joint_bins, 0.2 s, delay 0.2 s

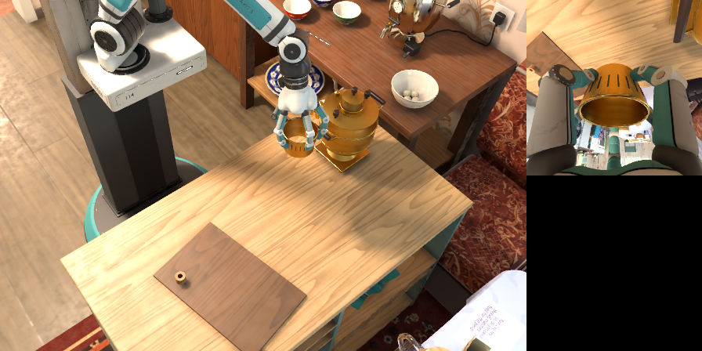R joints -30 21 106 -21 42 25, 570 227 293, 32 -10 -94, 90 35 27, 83, tips 0 -50 147, 48 -16 146, 28 39 146, -29 40 146, -46 -15 146. Torso joints 712. Base. Camera 1251 -443 1373, -47 38 -80, 61 79 2

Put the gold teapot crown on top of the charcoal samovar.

114 133 113 132 138 125 109 128 128 128 128 128 128 128 128 128 128 128 128 128 128 128 128 128 128 128
